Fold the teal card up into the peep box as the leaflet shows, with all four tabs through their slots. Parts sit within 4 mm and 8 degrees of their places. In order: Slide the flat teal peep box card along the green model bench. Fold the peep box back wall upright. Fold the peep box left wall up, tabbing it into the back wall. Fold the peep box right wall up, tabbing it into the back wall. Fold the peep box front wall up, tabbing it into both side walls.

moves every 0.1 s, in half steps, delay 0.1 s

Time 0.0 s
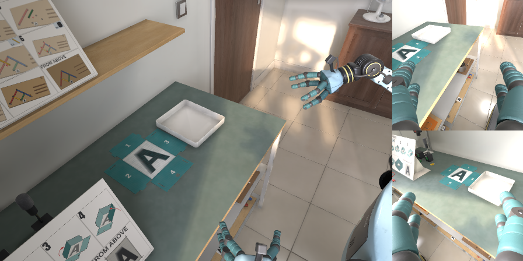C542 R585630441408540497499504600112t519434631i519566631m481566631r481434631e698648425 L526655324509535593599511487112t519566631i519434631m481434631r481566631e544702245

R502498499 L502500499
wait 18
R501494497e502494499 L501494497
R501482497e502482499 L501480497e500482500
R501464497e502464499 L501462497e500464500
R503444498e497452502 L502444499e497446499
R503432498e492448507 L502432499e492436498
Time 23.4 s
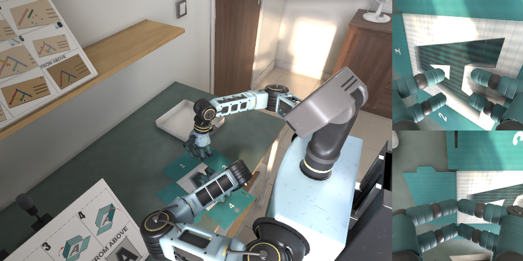C542 R493699428483597483570499428000t519494609i519507609m481506609r481494609e574653464 L506711400461585535564552444029t519522609i519478609m481478609r481523609e472659328

R487502507498500493500t500493500i500506500m500507500r500494500 L501510499
R473506516500498486500t500486500i500514500m500514500r500486500
R459510525498498479500t500484500i500515500m500515500r500485500 Lr500503502
R448516531498498473500t500490500 Lt500504502
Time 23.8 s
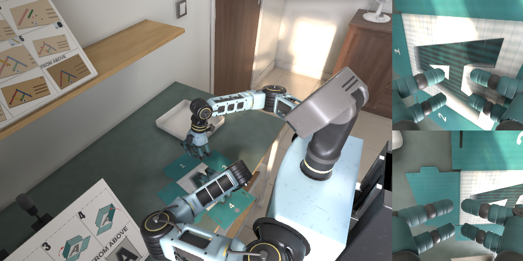C542 R490699430489598482570494429019t519482609i519517609m481517609r481483609e568653462 L506711399461585535564552444028t519521609i519478609m481478609r481522608e472659328

R444520535497498469500t500495500 Lt500505502
R447526535498498467500
R451532533498498467500 Lr500504503
R461534529500498472500
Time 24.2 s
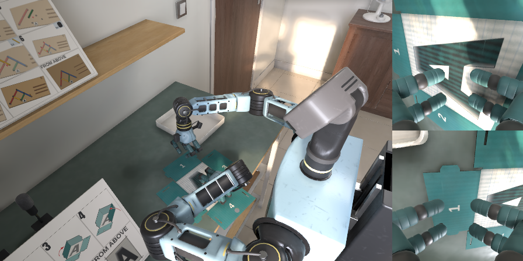C542 R481704436507598479568480430029t519477609i519523609m481522609r481478609e553653455 L506711400461585535564552444028t519522608i519478609m481478609r481522608e472659328

R471534522500498477500 Lt500506503r500505503
R482526516500498483500
R489520509500498489500 Lr500505504
hold
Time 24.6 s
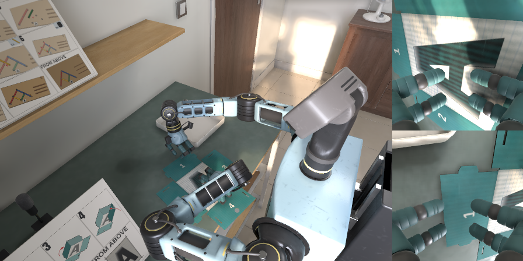C542 R477708439519596478566471431029t519477609i519523609m481523609r481478609e544652448 L506711400461585535564552444028t519522608i519478609m481478609r481522608e472659328

hold
hold
Lt500506503r500505504
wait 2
Lt500507504r500506504
hold
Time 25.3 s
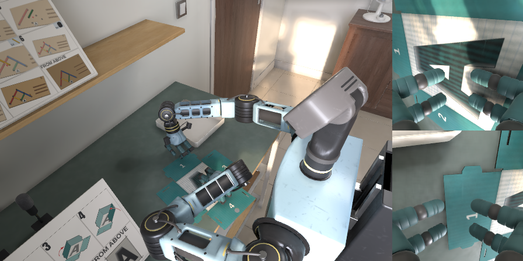C542 R477709439520596479566471431029t519477609i519523609m481523609r481478609e543652447 L506711400461585535564552444028t519522609i519478609m481478609r481522609e472659328

R501502501
hold
hold
Lr500506504
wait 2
R501510499
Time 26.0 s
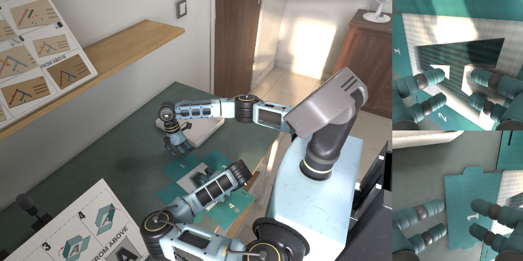C542 R477709440520596479566471431029t519477609i519523609m481523609r481478609e543652447 L506711400461585535564552444029t519523609i519478609m481478609r481522609e472659328

R501522499501500499500
R504526496
R508520491
R514512486
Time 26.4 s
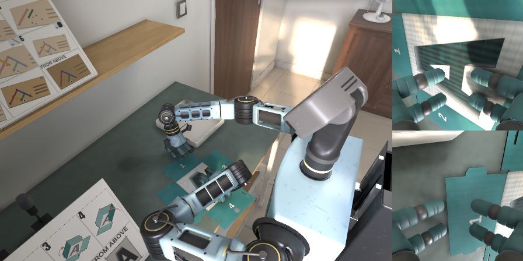C542 R477713439520596479566471431029t519477609i519523609m481523609r481478609e542654446 L506711400461585535564552444029t519523609i519478609m481478609r481522609e472659328

R518504484
R515500487
R511498491
Rt500501500
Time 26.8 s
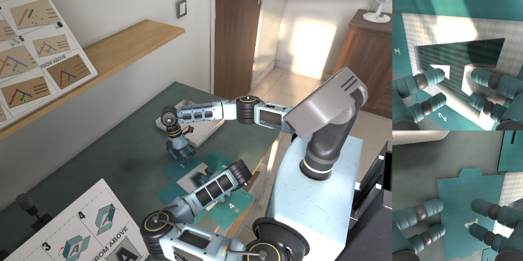C542 R479713438520596480566471431031t519476609i519523609m481523609r481475609e545654448 L506711400461585535564552444029t519523609i519478609m481478609r481523609e472659328

Ri500499500m500499500
Rt500504498i500495498m500495498r500506498
Rt500507496i500491495m500491495r500510495
Rt500508495i500490494m500490494r500512493
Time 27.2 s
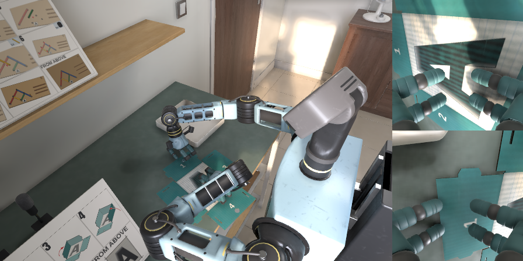C542 R479713438520596479566471431026t519476609i519519607m481519607r481476609e545654448 L506711399462586535564552443029t519523609i519478609m481478609r481523609e472659328

Rt500507496i500493496m500493496r500511494
Rt500504499i500498501m500498501r500507498
Rt500502500i500502503m500502503r500504499 Lt500505503r500504504
R504492490t500501500i500504503m500504503r500502500 Lt500504503
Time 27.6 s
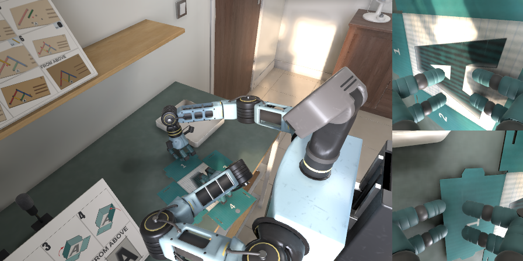C542 R479713438520596479566471431018t519479608i519513605m481513605r481479608e545654448 L507711399462586535564552443030t519524609i519478609m481478609r481524609e472659328

R504480490t500501500i500504502m500504502r500502500
R505466489t500501500i500504502m500504502r500502500
R507454487t500501500r500502500 Lr500504503
R512448484i500502501m500503501 Lt500503503
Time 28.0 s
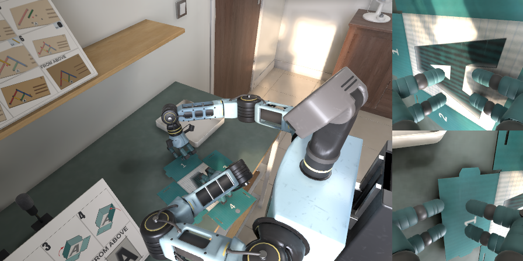C542 R480709437520596479566471431025t519477609i519518608m481518608r481477609e546653449 L507711399462586535564552443030t519524609i519478609m481478609r481523609e472659328

R517448480i500502501 Lr500503503
R521450478500500500500i500503501m500503501r500502499
R522452477t500499500i500504501m500504501r500499500
R515458484
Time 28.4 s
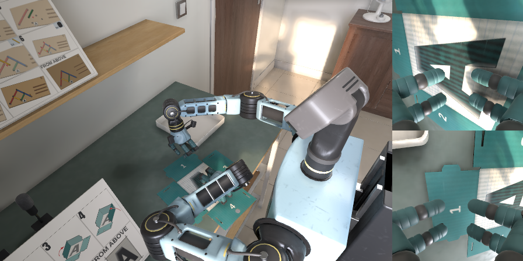C542 R483701434520596480566472431026t519478609i519520609m481521609r481479609e548651452 L507711399462585535564552443029t519523609i519478609m481478609r481523609e472659328

R507472493
Lt500503503
hold
hold
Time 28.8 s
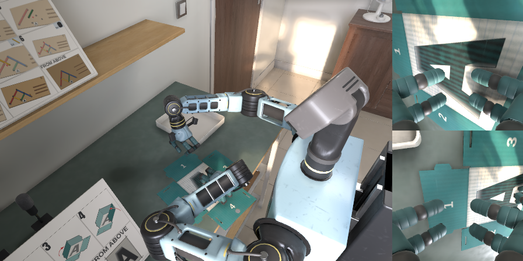C542 R484697433520596479566471431029t519477609i519522609m481523609r481478609e549650453 L507711399462585535564552443029t519523609i519478609m481478609r481522609e472659328

L500500500500500500500
hold
Lt500503502r500504502
hold
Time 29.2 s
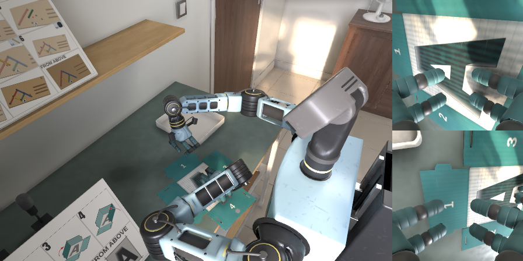C542 R483697433520596479566471431029t519477609i519522609m481523609r481478609e548650453 L507711399462586535564551443030t519524611i519478609m481478609r481524611e472659328

hold
R485518519 L501508499t500501500r500502500
R469538537500502500500 L501510499
R465560542
R474570533 L500508500t500501500r500502501
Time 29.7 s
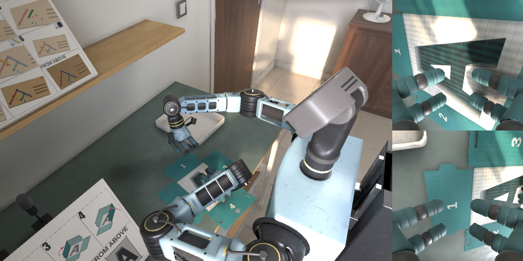C542 R481700436520596479566470431029t519477609i519522609m481523609r481478609e545650450 L507711399462586535564552443029t519523609i519478609m481478609r481523609e472659328

R486568517 L500508500
R496558504
R504542496
R508526491 Lt500502502
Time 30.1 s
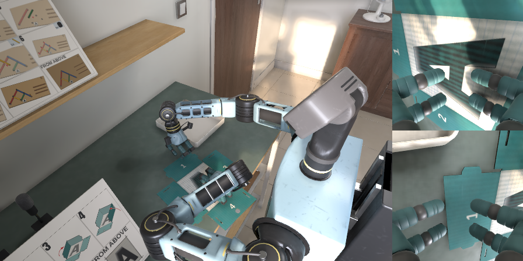C542 R478711439520596479565471430029t519477609i519522609m481523609r481478609e544653447 L507711399462586535564551443028t519522608i519478609m481478609r481522608e472659328

R514514486
R517504483
R514500486
R510496490
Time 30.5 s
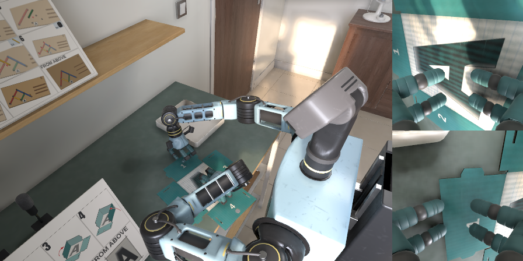C542 R480713437520596479565471430030t519476609i519522609m481523609r481476609e546655449 L507711399462586535564551443028t519522609i519478609m481478609r481522608e472659328

R508488491t500502500r500502500 Lr500504503
R507478493
R508468491t500504499r500504499
R508462491t500505499r500505499
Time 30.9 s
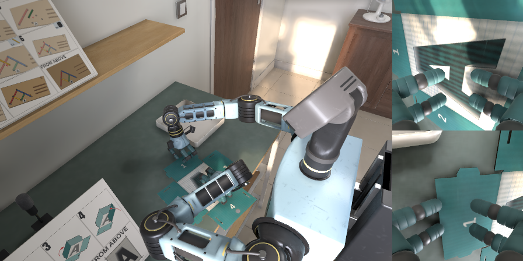C542 R481711437520596479565471430032t519474610i519522609m481523609r481474610e547654450 L507711399462586535564551443028t519522609i519478609m481478609r481522608e472659328

R510460487t500506498 Lt500502502
R511460486r500506498
R511472486t500506498
Rr500505498
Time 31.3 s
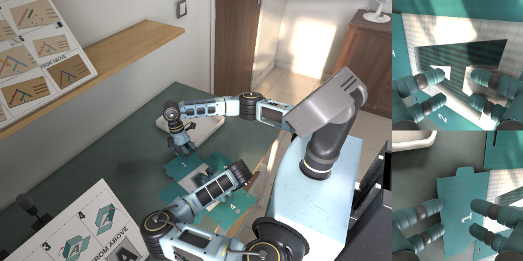C542 R482705436519596479565472430030t519476610i519522609m481523609r481476610e548652451 L507711399462586535564551443028t519522609i519478609m481478609r481523609e472659328

R506494491t500505498r500505498 Lt500503502r500504503
Rt500503499r500503499
Rt500498500r500499500 Lt500503503r500504504
Rt500497501r500497501
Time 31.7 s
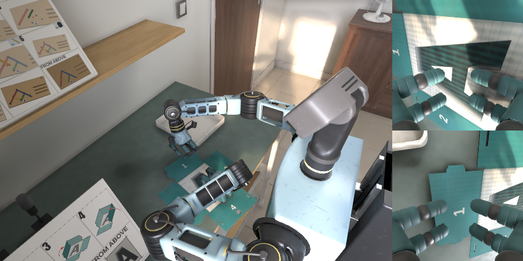C542 R482704435520596479565471430025t519481608i519522609m481523609r481481608e548652452 L507711399462586535564551443029t519522609i519478609m481478609r481523609e472659328

Rt500497501
R499502501t500496501i500503500m500502500r500496501
R488510516m500502501 L497510500
R478520529t500500501i500499500m500499500r500499500 L497512500t500503502
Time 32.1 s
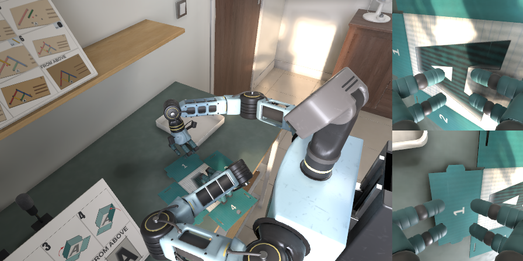C542 R482704435520596479565471430030t519477609i519523609m481523609r481477609e547652451 L507711399462586535564551443029t519522610i519478609m481478609r481523609e472659328

R478532529t500501500i500498500m500499500r500501500
R485540519i500498500 Lr500504503
R492542509500500500500
R497536503
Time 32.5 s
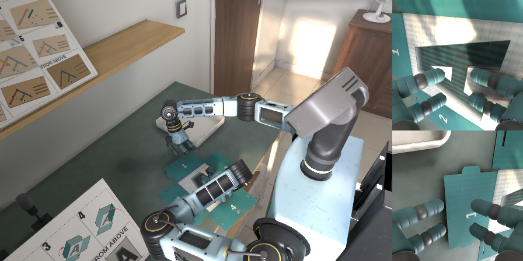C542 R479709439520596479565471430029t519477609i519522609m481523609r481477609e544653448 L507711399463586535565551443028t519522609i519478609m481478609r481522609e472659328

R500528500 Lt500504501
R501518499
R500510500
Lt500504502
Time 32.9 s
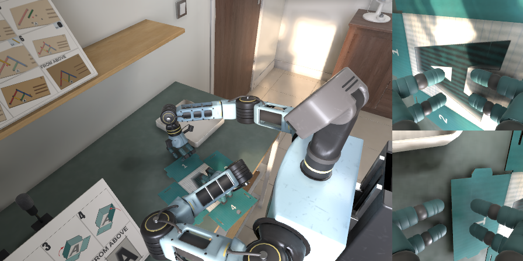C542 R479713439520596478565470430029t519477609i519522609m481523609r481478609e544654447 L507711399462586534565551443028t519522608i519478609m481478609r481522609e472659328

hold
Lt500504503r500505504
Lr500506504
Rr500499501
R504502496t500499501
R508500491 L497512500
R513500487
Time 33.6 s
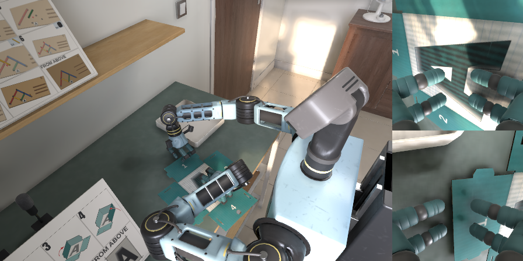C542 R479713439520596479565471430028t519478609i519522609m481523609r481478609e544654448 L507711399463586534565551443028t519522609i519478609m481478609r481522609e472659328

R514500486r500498501
R513494487 Lr500507504
R510486490 Lt500505503
R508474491
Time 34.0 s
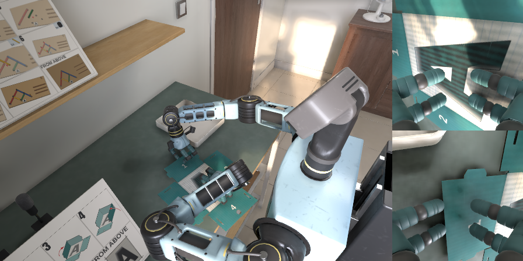C542 R481713437520596479565471430030t519476610i519522609m481523609r481476610e546655449 L507711399463586534565551443028t519522609i519478609m481478609r481522609e472659328

R508464491r500501500
R511456489i500499500m500499500r500499500 Lr500507505
R515452484t500504498i500496498m500495498r500504498 Lt500505504
R519452480i500495498r500505498
